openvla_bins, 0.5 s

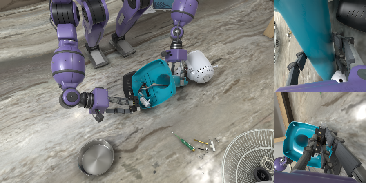R -44 58 800, 85 12 51, -51 45 74, 17. L 202 -53 947, 0 100 10, -65 -8 76, 68. Camera 778, -1 -63 -78

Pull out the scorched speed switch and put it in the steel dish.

113 167 81 99 174 159 19 139 136 121 128 100 95 99
